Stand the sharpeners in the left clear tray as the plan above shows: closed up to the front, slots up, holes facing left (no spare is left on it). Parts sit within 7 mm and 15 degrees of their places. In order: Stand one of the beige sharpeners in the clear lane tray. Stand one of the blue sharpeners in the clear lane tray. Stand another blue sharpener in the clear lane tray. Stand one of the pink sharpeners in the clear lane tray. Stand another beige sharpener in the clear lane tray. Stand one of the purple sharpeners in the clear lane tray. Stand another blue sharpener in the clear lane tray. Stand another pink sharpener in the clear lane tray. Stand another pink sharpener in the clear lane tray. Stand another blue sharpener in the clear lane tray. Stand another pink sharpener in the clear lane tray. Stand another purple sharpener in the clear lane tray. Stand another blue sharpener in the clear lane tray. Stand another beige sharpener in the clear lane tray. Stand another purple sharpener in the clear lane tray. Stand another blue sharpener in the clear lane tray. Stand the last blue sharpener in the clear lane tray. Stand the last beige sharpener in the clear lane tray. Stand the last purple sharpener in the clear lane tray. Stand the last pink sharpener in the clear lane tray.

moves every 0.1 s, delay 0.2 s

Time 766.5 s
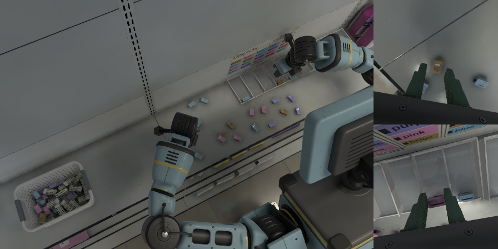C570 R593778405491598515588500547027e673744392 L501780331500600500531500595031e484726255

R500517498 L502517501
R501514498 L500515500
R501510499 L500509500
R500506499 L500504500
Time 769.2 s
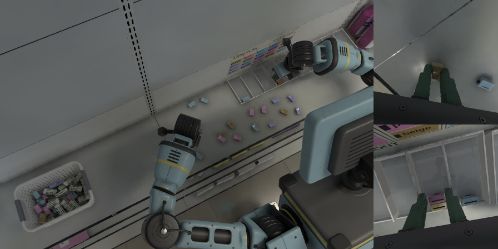C570 R594782404492599515588500547030e673746392 L504783332502600500534499594016e484728257

R484487473502482511500 L553495523505531479500e503500526
R478491462504475515500 L555496523508531478500
R475494455506472517500 L554496523511531478500
R473493453507471518500 L554495523513530477500
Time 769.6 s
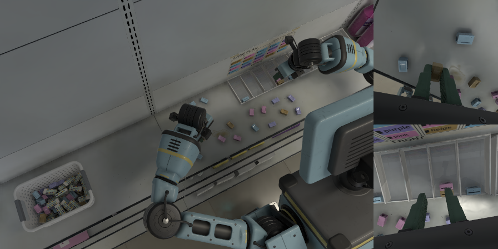C570 R590773398480597514580507560030e674743392 L521778339525597499563485576016e485726265

R473493454509472519500 L554495523516529477500
R474493455511473519500 L553495523518527477500e505519528
R474492454513474520500 L551495522519524478500e506520527
R475492455514476519500 L545495520519520481500
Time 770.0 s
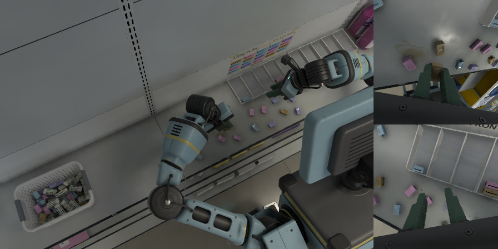C570 R579770378451587510545515588030e675749392 L544776348555584498578450538016e487732277

R480494463512481516500 L531496513513513486500
R486495474509487511500 L516498507507507492500
R493497487504494506500
R498499495501498502500
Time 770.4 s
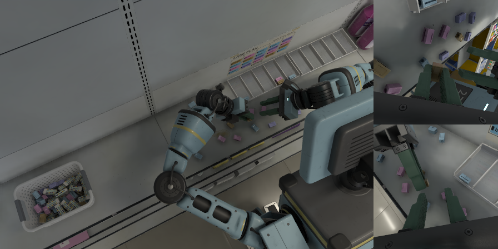C570 R569766360427569504510504599030e673754392 L563773356575566496566425501016e489740287

R500500500 L500500500
hold
hold
hold
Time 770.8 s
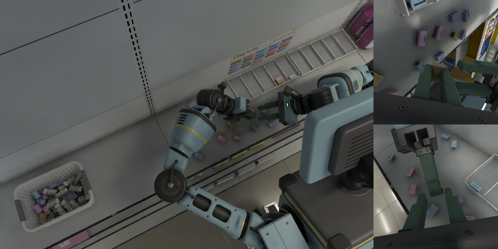C570 R567765356424564503504500600030e672755392 L564773356577564496564423497016e490741288

hold
R499501501
hold
hold
hold
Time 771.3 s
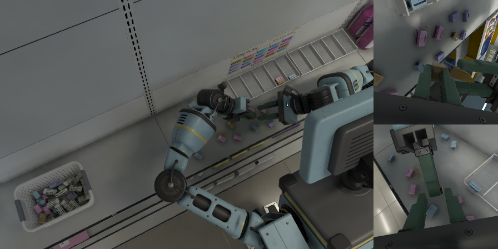C570 R567766356424564503504500600030e672756392 L564773356577564496564423498016e490741288

R497503499500500500513
R493506499
R488509499
R485511500
R487510500
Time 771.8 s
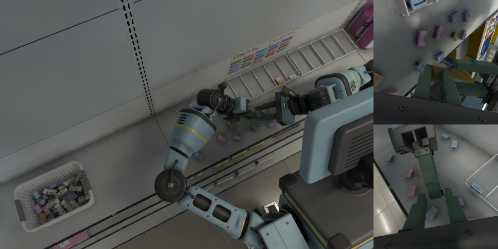C570 R564767356424564503504500600030e670756391 L564773356577564496564423498016e490741288

R492507500
R496504501
hold
hold
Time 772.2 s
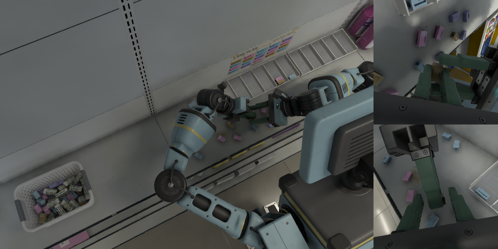C570 R560771356424564503504500600043e666759391 L564773356577564496564423497016e490741288

hold
hold
hold
R501499499
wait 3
R500500500500500500481
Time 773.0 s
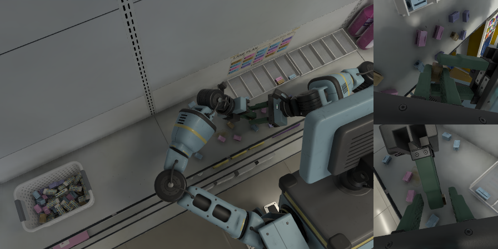C570 R560771356424564503504500600043e666759391 L564773356577564496564423498016e490741288

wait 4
R500500500500500500495
hold
hold
L500500500501500500515
hold
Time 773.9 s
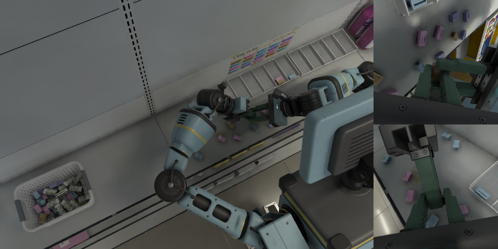C570 R560771356424564503504500600027e666759391 L564773356577564496564423497016e490741288

L500500500500500500500
hold
L496497500
L490491500
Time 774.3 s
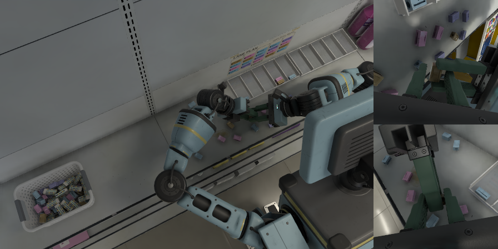C570 R560771356424564503504500600027e666759391 L564773356577564497564423497031e490741288

L482484500501501501500
L476480500502502502500
R506502508497503497500 L483485499506506506500
R517503521493509492500 L499496497512512513500
